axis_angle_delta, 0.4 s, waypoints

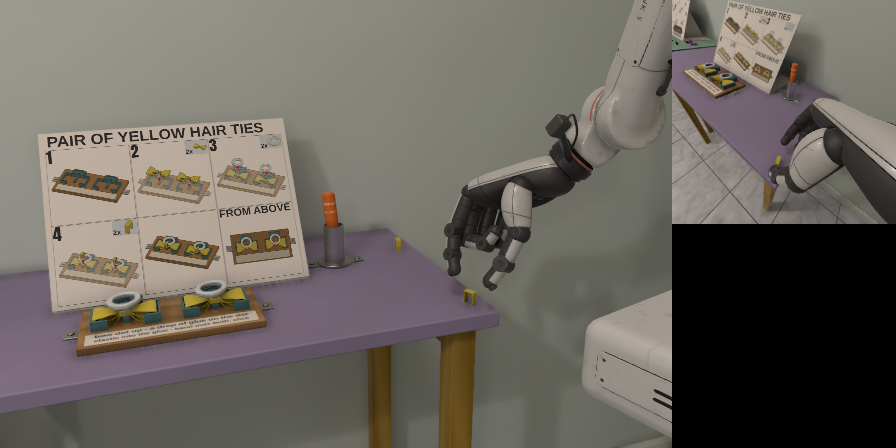R 487 28 53, -5 43 -90, 99 11 0, 27, tips 21 33 177, 21 100 178, 9 61 105, -14 57 94, -30 55 85. Base. Camera -153 652 393, 82 -50 -29, -53 -85 -3

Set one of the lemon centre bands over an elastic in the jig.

position: 0.0 0.1 -0.9; gripper: 2.2; thumb: 0.0 0.5 0.0; index: 0.0 -0.5 0.0; middle: -0.1 0.0 0.0; little: 0.0 -0.1 0.0
base: 0.0 0.0 0.0
